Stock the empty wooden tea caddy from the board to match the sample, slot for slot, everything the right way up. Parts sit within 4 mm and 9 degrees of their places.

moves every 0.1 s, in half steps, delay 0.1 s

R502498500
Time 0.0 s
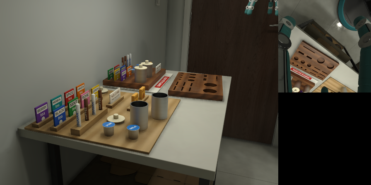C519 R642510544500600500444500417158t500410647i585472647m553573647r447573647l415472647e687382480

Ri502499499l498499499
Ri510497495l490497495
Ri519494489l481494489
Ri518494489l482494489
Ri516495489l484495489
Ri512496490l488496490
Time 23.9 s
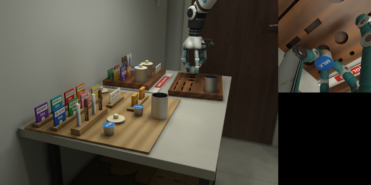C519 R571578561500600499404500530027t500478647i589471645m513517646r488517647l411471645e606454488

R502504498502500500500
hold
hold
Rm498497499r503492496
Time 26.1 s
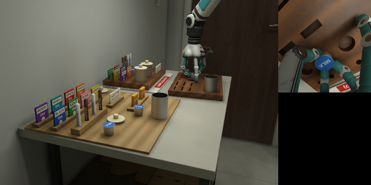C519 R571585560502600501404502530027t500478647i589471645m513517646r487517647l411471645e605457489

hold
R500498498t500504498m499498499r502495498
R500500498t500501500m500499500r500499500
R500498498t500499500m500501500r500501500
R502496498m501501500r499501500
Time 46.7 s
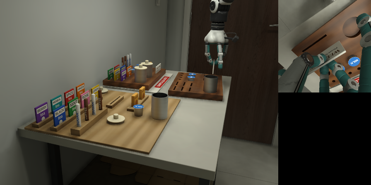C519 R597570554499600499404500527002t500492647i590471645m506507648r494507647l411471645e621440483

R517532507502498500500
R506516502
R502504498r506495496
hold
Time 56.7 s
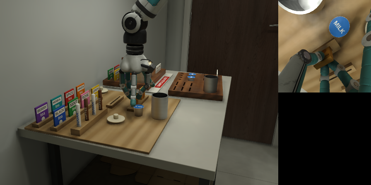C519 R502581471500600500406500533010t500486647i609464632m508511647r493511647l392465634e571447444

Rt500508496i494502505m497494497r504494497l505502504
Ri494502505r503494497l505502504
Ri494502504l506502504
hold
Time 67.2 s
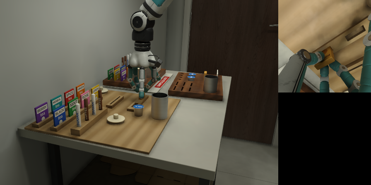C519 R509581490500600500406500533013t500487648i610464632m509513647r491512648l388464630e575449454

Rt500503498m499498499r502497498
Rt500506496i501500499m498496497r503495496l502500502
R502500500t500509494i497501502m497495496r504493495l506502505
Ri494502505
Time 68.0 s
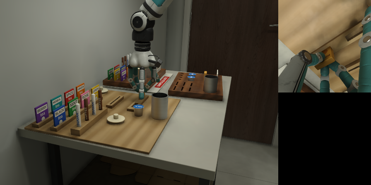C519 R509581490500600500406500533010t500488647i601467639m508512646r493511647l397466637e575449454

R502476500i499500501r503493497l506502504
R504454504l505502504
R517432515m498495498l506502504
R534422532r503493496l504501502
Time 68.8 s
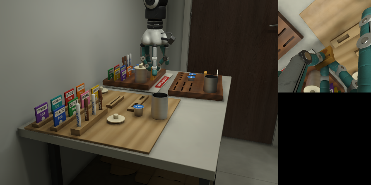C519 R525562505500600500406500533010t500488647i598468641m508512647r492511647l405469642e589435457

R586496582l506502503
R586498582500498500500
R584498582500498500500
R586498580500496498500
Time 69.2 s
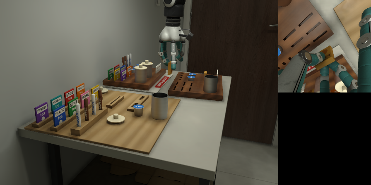C519 R543561524499600500405499531010t500488647i598468641m508512647r492511647l411471645e597434465

R586498580
R586498580502498500500
R586500580502498500500
R586498580
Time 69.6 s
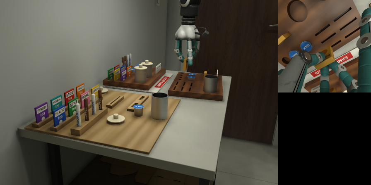C519 R562561542499600500404500529010t500488647i598468641m508512647r492511647l411471645e606436473

R586498580500498500500
R584500580
R582508578502498498500m499495497r502493496
R575520571502498498500
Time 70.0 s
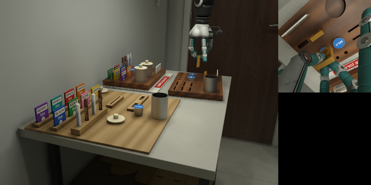C519 R581562560500600500404500527010t500488647i598468641m508512647r492511647l411471645e613441482

R556540550
R532554530
R515550511
R504534500
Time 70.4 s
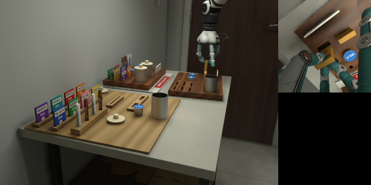C519 R589573568500600499404500527010t500488647i598468641m508512646r492511647l411471645e616450490

R502516498
Rm500495498r501493497
hold
R500496498
hold
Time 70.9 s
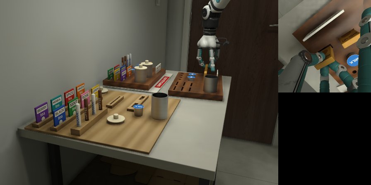C519 R590575568500600500404500527010t500488647i598468641m509511646r492511647l411471645e616451490

hold
R500496496
R500496494
hold
hold
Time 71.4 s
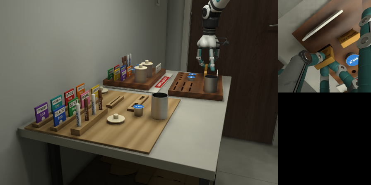C519 R589575567500600500404500527010t500488647i598468641m509511646r492511647l411471645e616451490

hold
R500500498500498498500
R498502500500494494500
R498506500502494494500
R500508498502498496500
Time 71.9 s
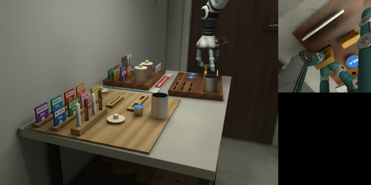C519 R589576568503600500403503524010t500488647i598468641m509511646r492511647l411471645e614452491

R504508496
R502508498500500500500
R502510498
R502510498
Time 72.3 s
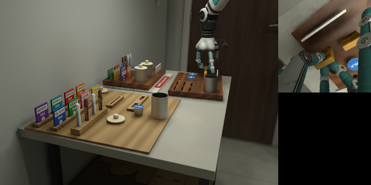C519 R589579568504600500403504524010t500488647i598468641m509511646r492511647l411471645e614454491

R502508498
R502506498
R500504498
hold
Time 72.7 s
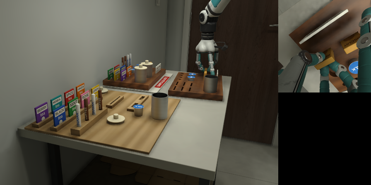C519 R589581568504600500403504524010t500488647i598468641m509511646r492511647l411471645e614455492

hold
R502498498
hold
hold
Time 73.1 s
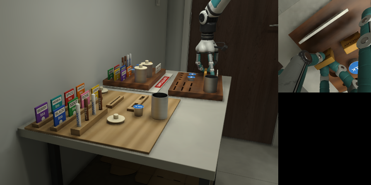C519 R589581568504600500403504524011t500488647i598468641m509512646r492511647l411471645e614455492

Rt500509495m500496499r500493498
R502500498
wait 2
Rt500505497i501500499m500497499r500496498
Rt500501500i501500500m500499500r500499500
Rt500499500m500501500r500501500
Rm501501500r499501500
Rt500499500m501501500
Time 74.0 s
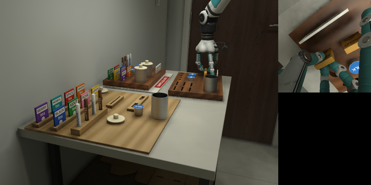C519 R589581568504600500403504524013t500486648i598468641m509513647r492512648l411471645e614455492

Ri499500501m502501500r498501500
Rt500496500m503504500r497503500
Rt500493499i506498496m504505500r496505500l489496494
Rt500494499i510497492m503504500r497504499l487496492
R502490498t500500499m500501500r500500499l487496492
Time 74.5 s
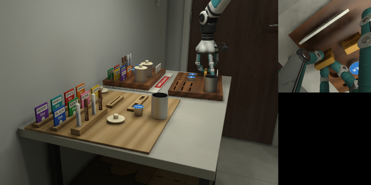C519 R589581568504600500403504524022t500481647i600467640m512516647r489515647l407470643e614455492

R502468498t500499500m501502500r499501500l487496491
R495446488t500496500i507498494m503504500r497504500
R479438457t500491500m505507500r495507500l492497494
R460442427t500489500m506509500r494509500l494498495
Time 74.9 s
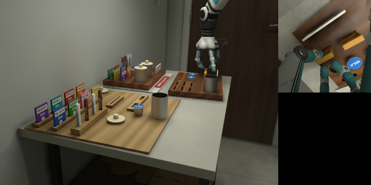C519 R588573566504600500403504524028t500478647i610464632m514519646r487517647l392465634e614448487

R447456406t500488500i502499498m507510500r493510500
R442472394t500488500m507510500r493510500
R442482390498500502500t500489500m508510500r493510500
R440486388t500491500m506508500r494509500
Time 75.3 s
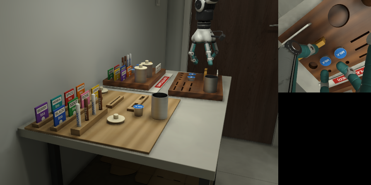C519 R576565545504600501403504524055t500464647i613463629m521530646r480528647l388464630e609435474

R440490388m503504500r496506500
R440492388
R440494390498500502500
R440496390
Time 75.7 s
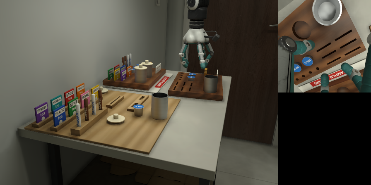C519 R562563520503600500403503524070t500457647i613463629m525535646r475535647l388464630e604428462

R440498390
R440500388498500502500
R440500390500500504500
R442500390
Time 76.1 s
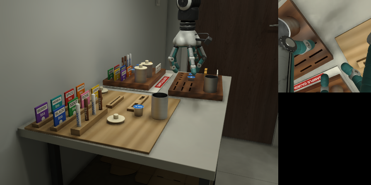C519 R549564496502600500403502524071t500457647i613463629m526535646r475535647l388464630e599425451

R440498390498500502500
R440500390
R442502392498500502500
R444504398
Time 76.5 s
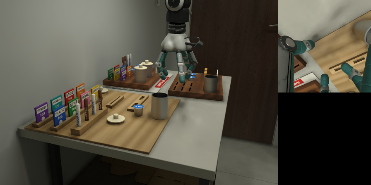C519 R535564472501600501403501525071t500457647i613463629m525535646r475535647l388464630e593424440

R451506409
R460508427
R472510452498500502500
R486512475
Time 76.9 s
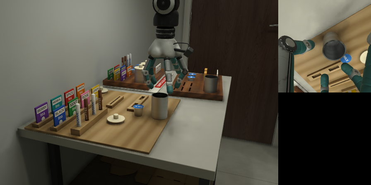C519 R524566453501600501403500524071t500457647i613463629m526535646r475535647l388464630e588426433

R495506490
hold
R502498502
hold
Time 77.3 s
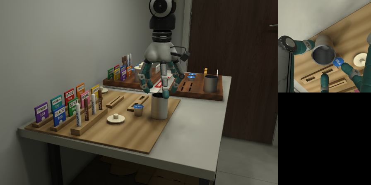C519 R523567451500600500403500525071t500457647i613463629m525535646r475535647l388464630e587427433

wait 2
R502498504
R504498506
hold
R502498502
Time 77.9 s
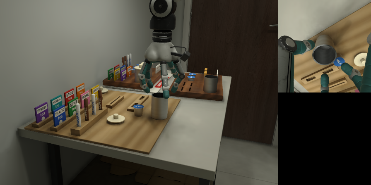C519 R523567451500600500403500525071t500457647i613463629m525535646r475535647l388464630e587427433

hold
Rt500501500r500499500
R502518500t500504500m498497500r502496500
R502546500t500505500m497496500r503496500
R502548500t500505500r503496500
R502530502t500505500m497496500r503496500
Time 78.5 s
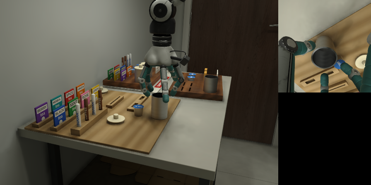C519 R523574451500600500403500525063t500461647i613463629m524533646r476532647l388464630e582431434

R504512502t500505500m497496500r503496500
Rt500505500m497496500r503496500
R502498500t500505500m497496500r503496500
Rt500505500m497496500r503496500
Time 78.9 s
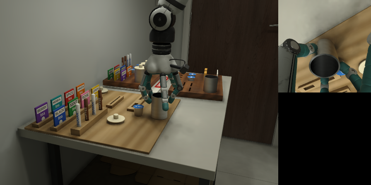C519 R523576451500600500403500525053t500466647i613463629m521528646r479528647l388464630e582432435

Rt500500499m499499500r500500499
Rt500505498i499500501m498497499r503496498l501500501
Rt500510496i496501503m495493497r505493497l504501504
Rt500515494i494502505m493490495r508489495l506502505
Ri494502505r507490496l506502505
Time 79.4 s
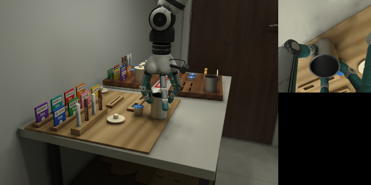C519 R523576451500600500403500525050t500468647i611464631m520527647r480527646l389464631e581432435

Ri494502505l506502505
Ri494502505r507489496l506502505
Ri494502505l506502505
Ri494502504l506502504
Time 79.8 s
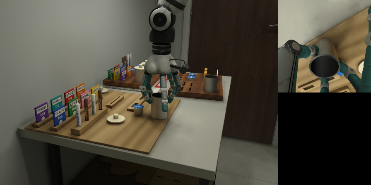C519 R523576451500600500403500525049t500468646i604466637m519527646r480527646l396466637e581432435

R504480502i494502504l503501502
R504456506
R515432517i494502503l503501502
R529412534
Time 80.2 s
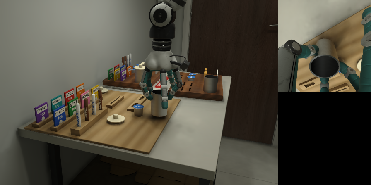C519 R524570452500600500403500525049t500468646i598468641m519527646r480527647l401468640e587427434

R546414557500496500500
R562428578500494500500i495502502
R573448589500494500500
R577464595500492498500
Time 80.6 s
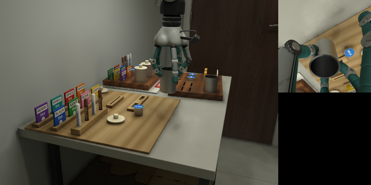C519 R534553466499600500402499522049t500468646i591470644m519527646r480527647l404469642e602418437

R579478596500490498500
R580486600502490500500
R582492600502490500500
R582496600502488498500
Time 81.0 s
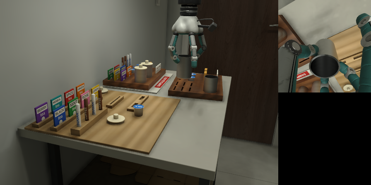C519 R552549487499600500401499515049t500468646i589471644m519527646r480527647l404469642e611416443

R580498600502488498500
R580500600500490500500
R582500598500490500500
R582500598502492500500
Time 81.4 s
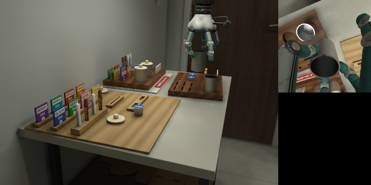C519 R569549509499600499400499506049t500468646i589471645m519527646r480527647l404469642e616417451

R575520593502494498500
R566548581502494498500
R544570557
R524580530502498500500
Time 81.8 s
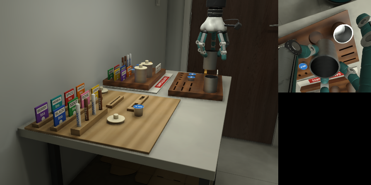C519 R584556528500600499400500502049t500468646i589471645m519527646r480527647l404469642e617424464

R509570509
R504550500
R502528498
hold
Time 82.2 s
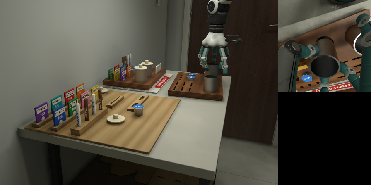C519 R586570530500600499400500501049t500468646i589471645m519527646r480527647l404469642e615430471

hold
hold
hold
hold
hold
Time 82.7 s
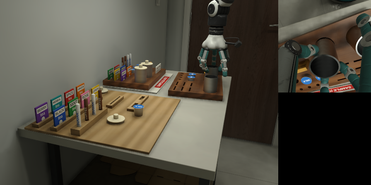C519 R586570530500600500400500501049t500468646i589471645m519527646r480527647l404469642e615430471

R500498496
hold
R502496496
hold
hold
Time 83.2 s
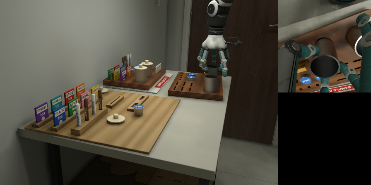C519 R586570530500600500400500501049t500468646i589471645m519527646r480527647l404469642e615430471

hold
R502502498502500500500
R502506498504500502500
R502508498
R502506500
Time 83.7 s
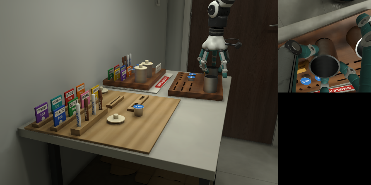C519 R586572530499600502400499501049t500468646i589471645m519527646r480527647l404469642e615430471

R502508500
R502508500
R502508498
R500508498
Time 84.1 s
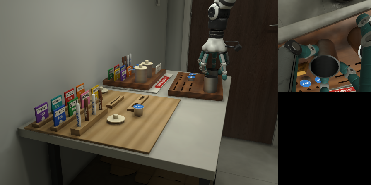C519 R586574530499600502400499501049t500468646i589471645m519527646r480527647l404469642e614431472

R500510498
R502506498
hold
hold
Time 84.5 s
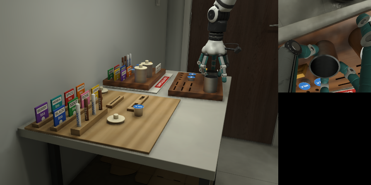C519 R586576530499600502400499501049t500468646i589471645m519527646r480527647l404469642e614432473

Rt500512495r507489495
R500500500t500506498m497496498r503495498
Rt500499500m500500501r500500501
R502498498m500501500r500501500
Rm500501500r499501500
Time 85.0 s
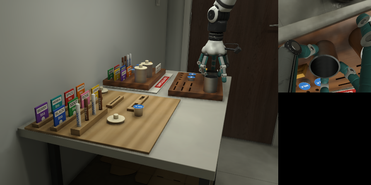C519 R586576530499600502400499501052t500466647i589471645m520528647r480528647l404469642e614432473

Rt500500499m501501499
R502494498t500498500i502500499r499501500l499500499
R502468498t500494500i504499498m504504500r497504500l497499498
R502446500t500491500i511496494m505506500r495507499l491497493
R502460498t500493500i517494490r496505499l489496492
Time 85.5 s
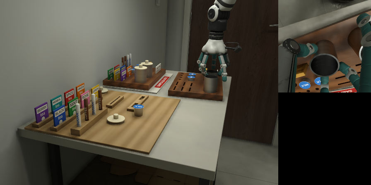C519 R586572530499600502400499501058t500463646i592471643m522530646r478530647l402468641e615429470

R502486498i516495490m502503500r498503500l490497492
Ri511496492l491497493
Ri507498494l494498495
R498496496t500501500m499499500r501499500l495499496
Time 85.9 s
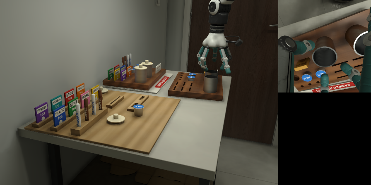C519 R586568530499600502400499501069t500457646i609465633m525534646r475535647l391464632e616428469

R485486485500498500500t500505500i503499497m497497500r503496500
R470478468500496500500t500508500l499500499
R446478446500492500500t500504500m498497500r503496500
R426482427500486500500t500504500m498497500r503496500
